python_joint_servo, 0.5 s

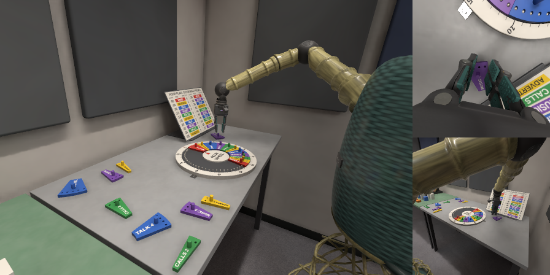R joints 135 52 23 98 -63 -62 -92, 733 -479 62, -1 2 -100, 91 42 0, 28. Torso joints 558. Camera 353 644 417, 36 -87 -33, -92 -40 5
arm.servo_j([2.364, 0.904, 0.410, 1.704, -1.103, -1.080, -1.607])
arm.gripper.move(0.028)
torso.move(0.558)

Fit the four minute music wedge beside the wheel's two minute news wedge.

arm.servo_j([2.344, 0.901, 0.410, 1.676, -1.106, -1.069, -1.626])
